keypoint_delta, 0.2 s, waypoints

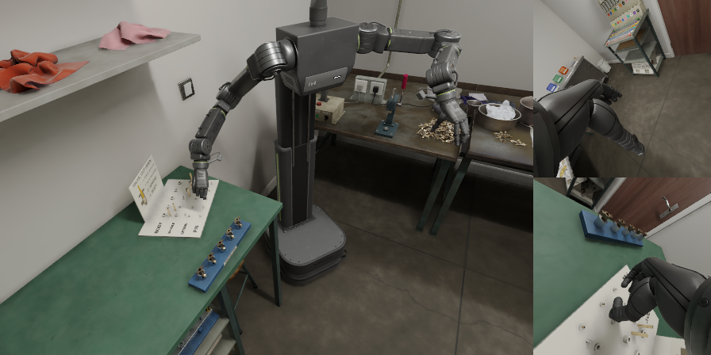R -305 803 874, -18 98 -1, 16 2 -99, 11, tips 14 21 91, 15 53 92, 5 36 62, -8 34 55, -18 33 49. L 578 564 863, 0 100 0, -44 0 90, 81, tips 13 10 103, 18 -89 104, 3 -90 105, -11 -90 102, -24 -88 86. Base. Camera 880, -4 64 77, 100 6 0

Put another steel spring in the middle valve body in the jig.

R457506566518503501534503496t499497499i500498499m500500499r500500499l500500500 L500500500 B500500500
